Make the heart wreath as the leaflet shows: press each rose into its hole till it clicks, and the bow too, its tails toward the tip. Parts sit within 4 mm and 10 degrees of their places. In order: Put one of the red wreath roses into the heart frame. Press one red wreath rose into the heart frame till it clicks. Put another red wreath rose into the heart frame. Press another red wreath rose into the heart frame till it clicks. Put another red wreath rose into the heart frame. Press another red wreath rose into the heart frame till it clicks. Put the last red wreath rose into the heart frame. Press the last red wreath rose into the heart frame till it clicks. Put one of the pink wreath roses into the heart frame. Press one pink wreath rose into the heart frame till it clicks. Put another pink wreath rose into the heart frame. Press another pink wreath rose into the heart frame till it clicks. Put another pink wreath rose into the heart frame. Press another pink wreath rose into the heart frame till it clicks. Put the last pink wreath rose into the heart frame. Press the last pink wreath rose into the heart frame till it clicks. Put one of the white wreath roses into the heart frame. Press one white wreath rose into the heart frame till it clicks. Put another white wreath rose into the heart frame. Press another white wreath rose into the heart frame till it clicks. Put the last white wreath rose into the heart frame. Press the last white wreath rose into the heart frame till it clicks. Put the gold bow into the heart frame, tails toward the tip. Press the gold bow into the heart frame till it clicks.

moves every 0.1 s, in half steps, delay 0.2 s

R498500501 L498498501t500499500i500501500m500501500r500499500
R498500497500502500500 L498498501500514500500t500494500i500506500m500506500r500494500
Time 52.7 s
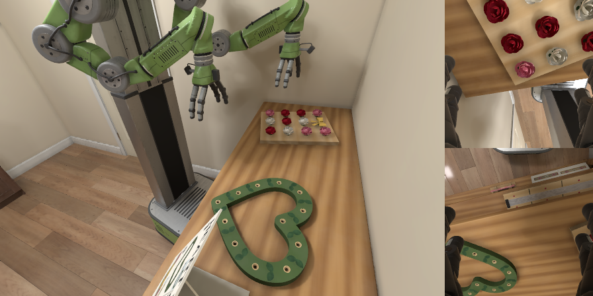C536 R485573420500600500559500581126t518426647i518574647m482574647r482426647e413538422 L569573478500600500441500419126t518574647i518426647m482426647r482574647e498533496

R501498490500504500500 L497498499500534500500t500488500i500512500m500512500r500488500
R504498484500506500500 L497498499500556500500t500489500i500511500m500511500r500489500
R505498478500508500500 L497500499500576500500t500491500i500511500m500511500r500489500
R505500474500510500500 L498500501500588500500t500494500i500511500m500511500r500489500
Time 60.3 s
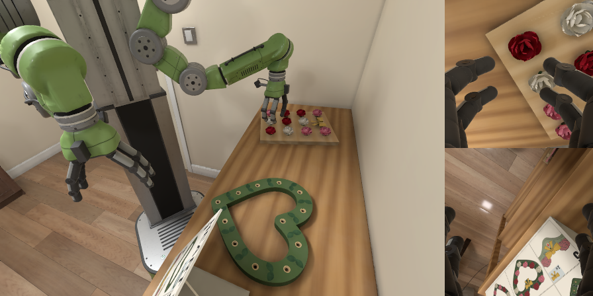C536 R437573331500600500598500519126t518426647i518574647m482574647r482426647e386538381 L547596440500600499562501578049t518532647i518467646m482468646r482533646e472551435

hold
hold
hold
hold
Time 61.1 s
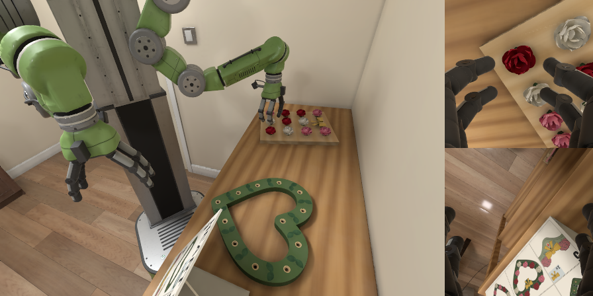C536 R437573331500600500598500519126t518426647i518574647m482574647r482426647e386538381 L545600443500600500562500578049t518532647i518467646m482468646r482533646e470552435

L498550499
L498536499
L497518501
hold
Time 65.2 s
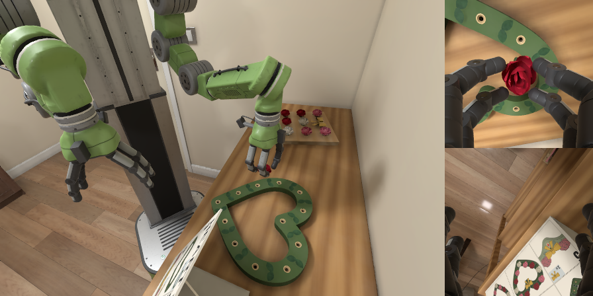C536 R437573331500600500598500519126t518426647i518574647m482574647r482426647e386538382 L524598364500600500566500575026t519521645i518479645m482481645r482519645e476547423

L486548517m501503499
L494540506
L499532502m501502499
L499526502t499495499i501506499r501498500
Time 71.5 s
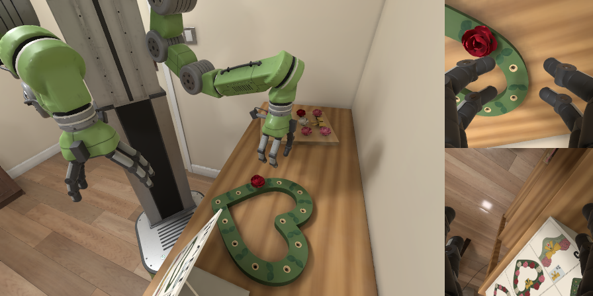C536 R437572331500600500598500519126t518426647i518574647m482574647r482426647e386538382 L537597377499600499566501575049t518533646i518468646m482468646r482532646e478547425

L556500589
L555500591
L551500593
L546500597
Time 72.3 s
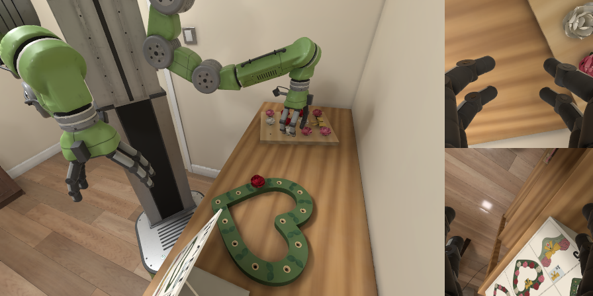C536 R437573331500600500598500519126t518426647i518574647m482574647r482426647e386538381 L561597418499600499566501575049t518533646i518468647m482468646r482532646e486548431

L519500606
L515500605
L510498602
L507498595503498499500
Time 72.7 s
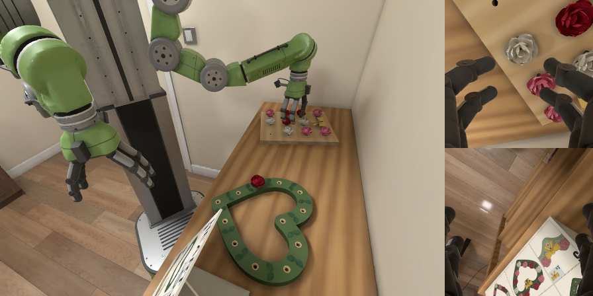C536 R437573331500600500598500519126t518426647i518574647m482574647r482426647e386538381 L567597443499600499566501575049t518533646i518468647m482468646r482532646e492549437

L503498576
L499500552
L497500527
L497498508
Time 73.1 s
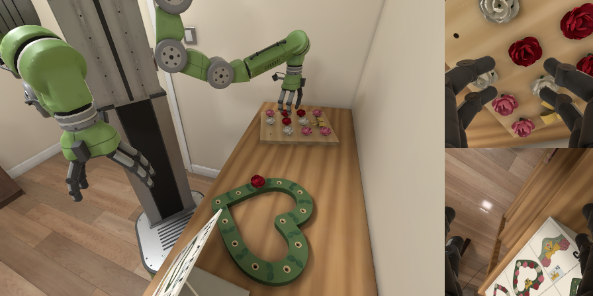C536 R437573331500600500598500519126t518426647i518574647m482574647r482426647e386538381 L568598460499600500566501575049t518533646i518468647m482468646r482532646e495549441

hold
hold
hold
hold
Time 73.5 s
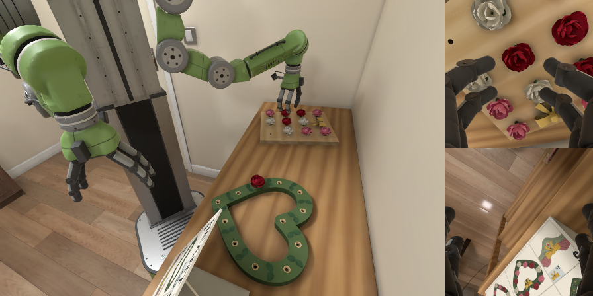C536 R437573331500600500598500518126t518426647i518574647m482574647r482426647e386538381 L568598461499600500566500575049t518533646i518468647m482468646r482532646e495549442

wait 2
L497496498
hold
L497498501
hold
L499508502
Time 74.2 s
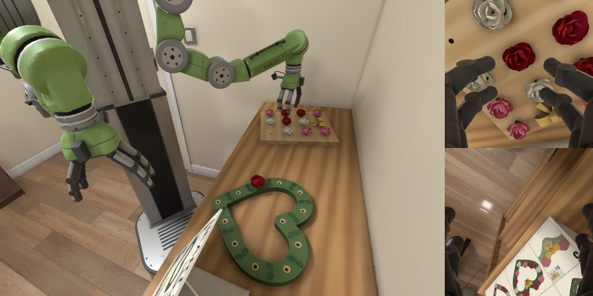C536 R437573331500600500598500519126t518426647i518574647m482574647r482426647e386538381 L568597461499600500566500575049t518533646i518468647m482468646r482532646e495549442

L497524501
L497542501
L498554499
L498554499
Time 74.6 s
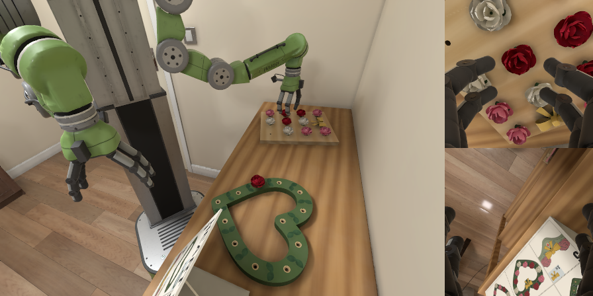C536 R437573331500600500598500519126t518426647i518574647m482574647r482426647e386538381 L568601461499600500566500575049t518533646i518468647m482468646r482532646e494550442

L497544501
L497526501
L497510501
hold
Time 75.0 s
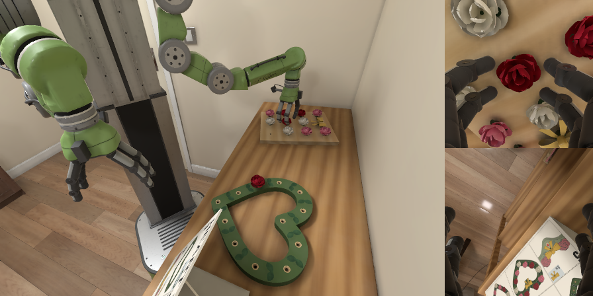C536 R437573331500600500598500519126t518426647i518574647m482574647r482426647e386538381 L568612461499600500566501575049t518533646i518468647m482468646r482532646e494554441

hold
Lt500498500i500503500m500503500r500498500
Lt500492500i500508500m500508500r500492500
Lt500488500i500511500m500511500r500489500e497516501
Lt500498499i500504499m500504499r500496499
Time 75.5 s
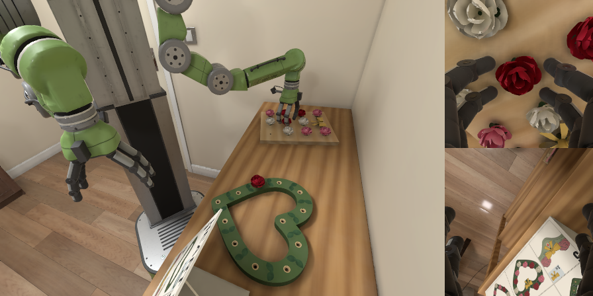C536 R437573331500600500598500519126t518426647i518574647m482574647r482426647e386538381 L568613461499600500566500575047t518532646i518469647m482469646r482531646e494554441

Lt500496499i500508498m500508498r500492498
Lt500492497i500513496m500513496r500488496
L497494501t500493499i500509498m500510498r500490498
L497476501t500496499i500506499m500506499r500493499
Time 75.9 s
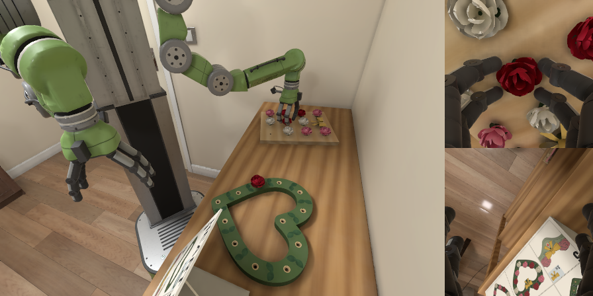C536 R437573331500600500598500519126t518426647i518574647m482574647r482426647e386538381 L568613461499600500566500575033t519525646i518476646m482476646r482525646e493555441

L498452499
L496430488m500506498e504482498
L493422471t500496499i500506498m500507498e500480493
L489444440t500495499i500507498m500508498r500492498
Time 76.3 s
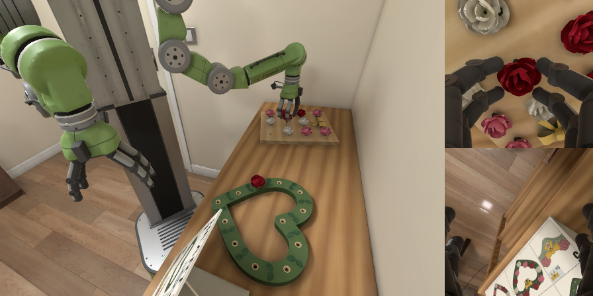C536 R437573331500600500598500519126t518426647i518574647m482574647r482426647e386538381 L568604460500600500566500575032t519525646i518477646m482476646r482524646e494553441

L484474411499502502500t500494498i500508497m500509497r500491497
L481492397i500508498m500509497r500490497
L481496394
L481496394498502499500i500508498
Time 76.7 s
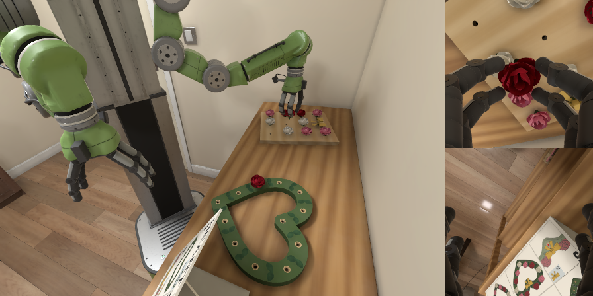C536 R437573331500600500598500518126t518426647i518574647m482574647r482426647e386538382 L566596445500600501566500575029t519523646i518478645m482478646r482523646e492551438

L481496397
L481498397
L481498397497502501500
L481498397r500493498
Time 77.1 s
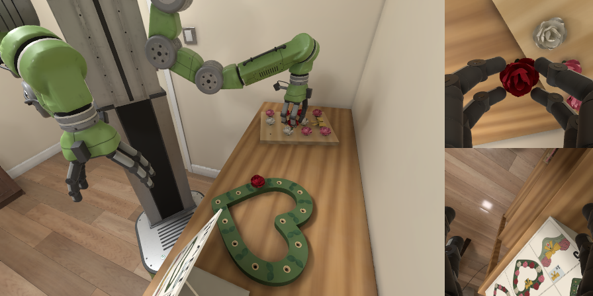C536 R437573331500600500598500519126t518426647i518574647m482574647r482426647e386538381 L562596422500600501567499574028t519523645i518479645m482478645r482522645e488550432

L482496395i500506498
L482496395499502502500t499496499
L481498397
L481498397
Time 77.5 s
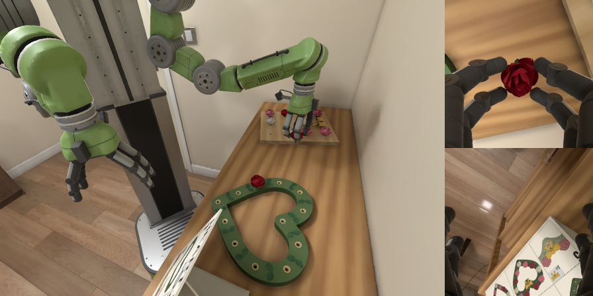C536 R437573331500600500598500519126t518426647i518574647m482574647r482426647e386538381 L559595399500600501568500574026t519522645i518480645m482480645r482521645e488548427

L481496397498502499500
L481496397
L481496397m500506499
L483496398497502501500e522490448
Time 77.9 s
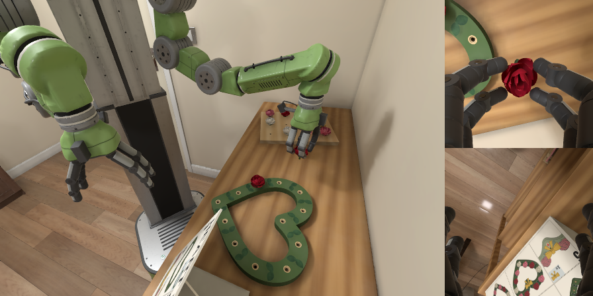C536 R437573331500600500598500519126t518426647i518574647m482574647r482426647e386538382 L555595373500600501569499573025t518522645i518481645m482480645r482521645e493544417

L483496398i500504499e522490445
L483496403
L484496411498502499500
L487496429
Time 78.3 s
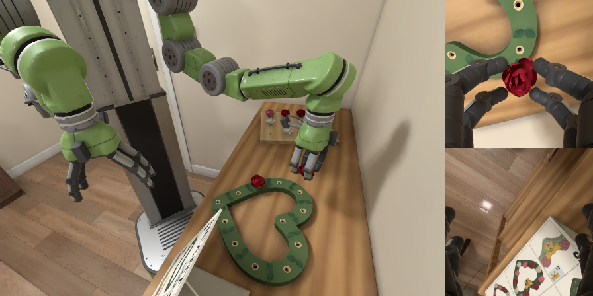C536 R437573331500600500598500519126t518426647i518574647m482574647r482426647e386538382 L552595353499600501569500572024t518521645i518481645m482480645r482520645e497542408

L490496450
L494498477
Lt501500500i501500500m500501500r500498499
Lt500501500
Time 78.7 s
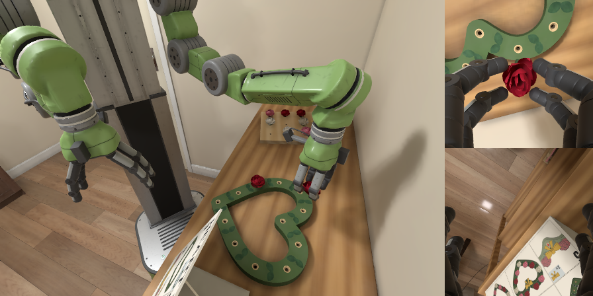C536 R437573331500600500598500519126t518426647i518574647m482574647r482426647e386538382 L550594339500600501570500571024t518521645i518481645m482481645r482520645e500538397

hold
Lt500496500i500504500m500505499r500494499
L500498500
L499506502
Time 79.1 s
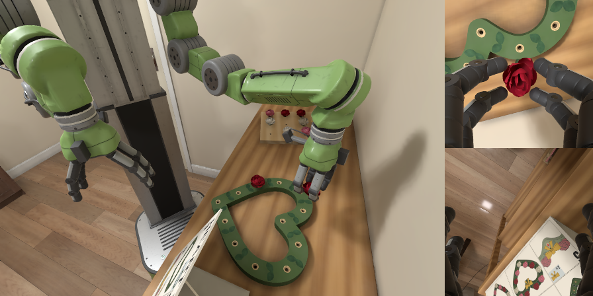C536 R437573331500600500598500519126t518426647i518574647m482574647r482426647e386538382 L550595339500600500570500571026t518522645i518480645m482480645r482520645e500539397

L496522507
L492540509i501505499m501506499
L492554509
L495554508
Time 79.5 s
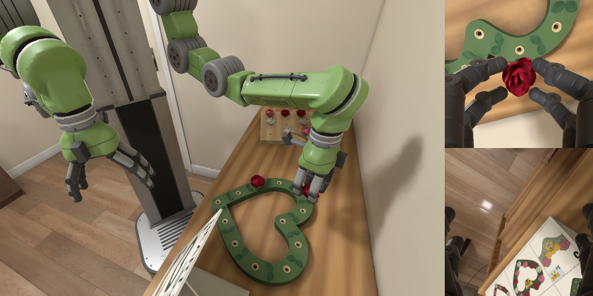C536 R437573331500600500598500519126t518426647i518574647m482574647r482426647e386538382 L550598339500600500570500571024t519520646i518480646m482480646r482519645e499540398

L497544505m501505498
L497532501m501505498
L497526501i501504499
L499518502i501504499m501505499
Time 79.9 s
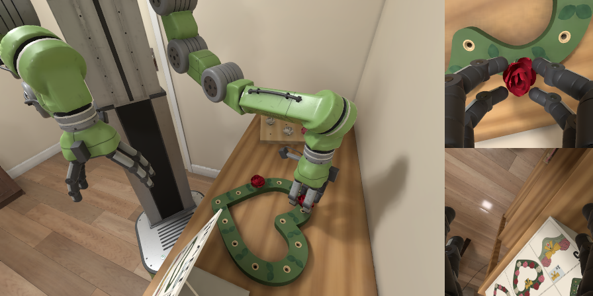C536 R437573331500600500598500519126t518426647i518574647m482574647r482426647e386538382 L549609341500600500570500571023t519520646i518481646m482481646r482520645e498544399

L499508502t499497499i501504499m501505499
Li501504499m501504499r501495499
Li501505498m501505498r501494498
Lt500496499i501505498m501505498r501494498
